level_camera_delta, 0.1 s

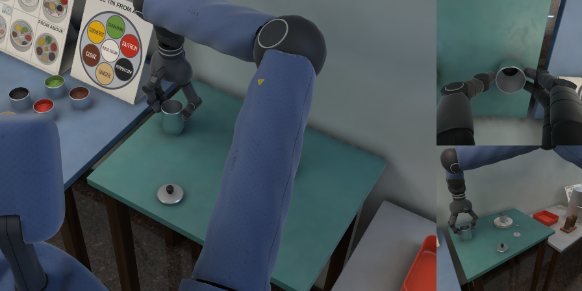R -104 1078 1199, -1 100 0, -85 -1 53, 56, tips 0 -40 177, 15 39 178, -15 39 178. Base. Camera 1150, 1 71 70, 100 -1 0

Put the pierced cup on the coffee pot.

R501502500500500500490t500506500i500495500m500495500 B500500500
